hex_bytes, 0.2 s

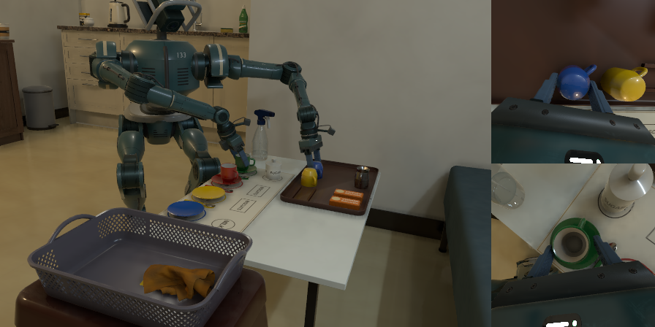R 1 489 1544, 42 88 23, 46 1 -89, 74. L 288 503 1519, 22 97 -14, -53 0 -85, 57. Base. Camera 543, 1 31 95, 100 -4 0

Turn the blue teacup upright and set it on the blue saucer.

8267FE78280080080053982580577F7FE7F48018DA800800800
